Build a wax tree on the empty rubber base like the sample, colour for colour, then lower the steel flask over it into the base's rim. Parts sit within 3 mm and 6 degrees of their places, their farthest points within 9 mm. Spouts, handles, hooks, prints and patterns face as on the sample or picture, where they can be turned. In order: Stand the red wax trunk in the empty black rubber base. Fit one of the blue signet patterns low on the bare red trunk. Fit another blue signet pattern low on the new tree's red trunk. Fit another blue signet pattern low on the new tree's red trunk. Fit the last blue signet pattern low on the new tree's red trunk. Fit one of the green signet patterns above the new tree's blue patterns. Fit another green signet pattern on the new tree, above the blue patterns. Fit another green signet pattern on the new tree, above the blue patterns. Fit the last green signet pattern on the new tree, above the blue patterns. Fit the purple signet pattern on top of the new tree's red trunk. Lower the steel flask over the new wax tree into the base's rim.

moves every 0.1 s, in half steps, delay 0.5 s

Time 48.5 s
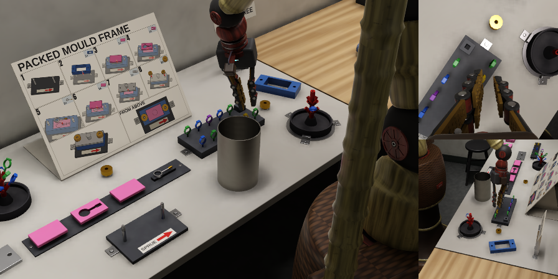C536 R521709583520597512596484476018e544570505

R471500509497536514500
R475504509497532512500
R479510506497524510500
R486514503499516508500
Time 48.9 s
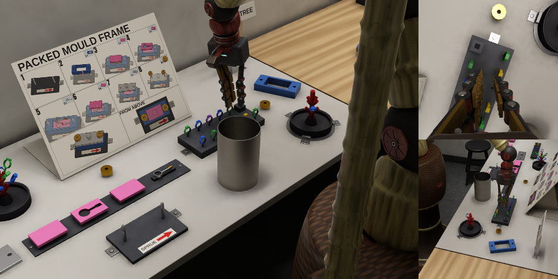C536 R514710585513599505587492451018e543574509

R494514501501510506500
R500506500
hold
R502496500
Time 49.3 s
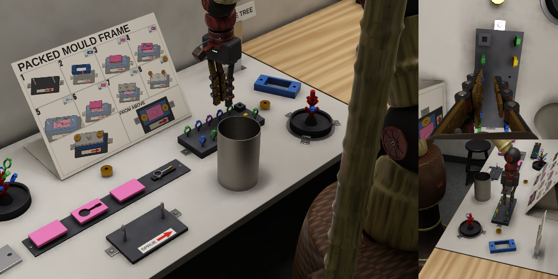C536 R507711587504600500572497430018e542577512

hold
R502498500
R502504498500502500500
R504510498
